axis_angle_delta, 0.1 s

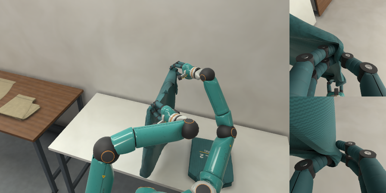R 627 -311 680, 89 35 -29, 19 28 94, 0, tips 0 -8 146, 12 4 148, -12 4 147. L 339 -98 677, 94 25 -24, 18 25 95, 0, tips 0 4 147, 12 -7 147, -12 -6 148. Base. Camera -402 175 1319, 77 -24 -60, -28 -96 2

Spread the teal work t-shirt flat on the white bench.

right position: 0.0 0.0 0.0; rotation: -0.11 -0.75 -0.65 0.1; thumb: 0.0 1.8 -0.9; index: 0.0 -1.6 -0.8; middle: 0.0 -1.2 -0.5
left position: 0.0 0.0 0.0; thumb: 0.0 -1.8 -0.9; index: 0.0 1.4 -0.6; middle: 0.0 1.6 -0.8
base: 0.0 0.0 0.0
